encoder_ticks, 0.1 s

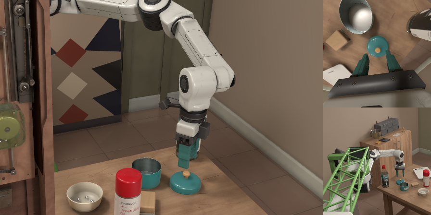R joints -4 97 120 50 -116 -72 -40, 925 -234 91, 0 0 -100, 0 100 0, 49. Torso joints 284. Camera 1291 -1325 822, -34 82 -45, 91 42 7
2001,3148,3419,2620,732,1232,1592,49,284

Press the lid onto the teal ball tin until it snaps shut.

2002,3132,3419,2613,741,1240,1593,45,284
